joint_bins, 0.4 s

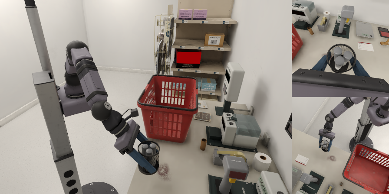R joints 91 44 83 57 37 90, 190 -619 137, 50 -45 -74, -67 -74 0, 77. Torso joints 883. Camera -97 -1035 670, 46 76 -46, 85 -52 0

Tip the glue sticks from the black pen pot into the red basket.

126 123 131 126 129 131 139 128
